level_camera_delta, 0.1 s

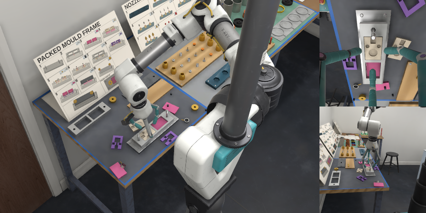R -37 1326 969, 15 98 15, -29 -10 95, 54, tips 0 -33 200, 29 17 200, -29 16 199. Base. Camera 2182, 0 78 63, 100 -1 0

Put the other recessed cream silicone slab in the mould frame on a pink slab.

R495500507496507504501t500499500i500500500m500500500 B500500500
